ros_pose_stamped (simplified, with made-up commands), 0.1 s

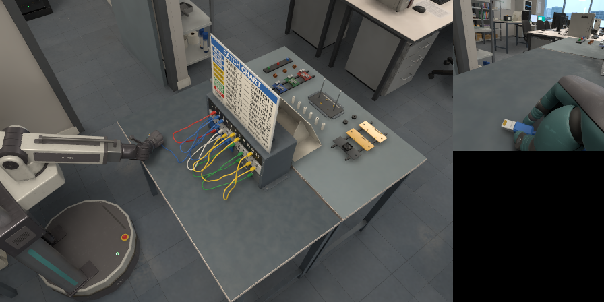R 584 -153 14, 14 59 -80, 99 -1 17, 0, tips 18 41 122, 15 66 123, 7 36 87, -9 32 78, -18 32 70. Base. Camera 28 -1194 1400, 44 40 -80, 67 -74 0
pose: {position: {x: 0.5842, y: -0.1530, z: 0.0143}, orientation: {x: -0.654, y: -0.686, z: -0.276, w: 0.162}}
gripper: {position: 0.0000}
thumb: {thumb_x: 0.0181, thumb_y: 0.0405, thumb_z: 0.1221}
index: {index_x: 0.0151, index_y: 0.0663, index_z: 0.1227}
middle: {middle_x: 0.0066, middle_y: 0.0360, middle_z: 0.0866}
ring: {ring_x: -0.0088, ring_y: 0.0315, ring_z: 0.0783}
little: {little_x: -0.0183, little_y: 0.0325, little_z: 0.0701}
base: {forward: 0.0000, left: 0.0000, turn_left: 0.000}

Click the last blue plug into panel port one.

pose: {position: {x: 0.5848, y: -0.1530, z: 0.0146}, orientation: {x: -0.654, y: -0.686, z: -0.276, w: 0.162}}
gripper: {position: 0.0005}
thumb: {thumb_x: 0.0201, thumb_y: 0.0695, thumb_z: 0.1051}
index: {index_x: 0.0211, index_y: 0.0333, index_z: 0.1107}
middle: {middle_x: 0.0066, middle_y: 0.0341, middle_z: 0.0829}
ring: {ring_x: -0.0088, ring_y: 0.0307, ring_z: 0.0747}
little: {little_x: -0.0163, little_y: 0.0315, little_z: 0.0661}
